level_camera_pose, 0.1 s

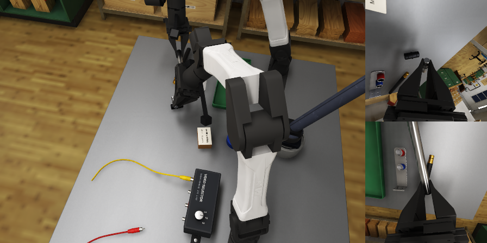R -11 696 701, 3 97 -25, -99 0 -11, 15. L -17 714 508, -50 85 18, -86 -47 -20, 12. Camera 787, 0 85 53, 100 0 0
R497674425503597475401500489015 L496678377450585518414453480012

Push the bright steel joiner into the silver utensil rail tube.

R502676417505597476402501480005 L505678370441579515420443482002
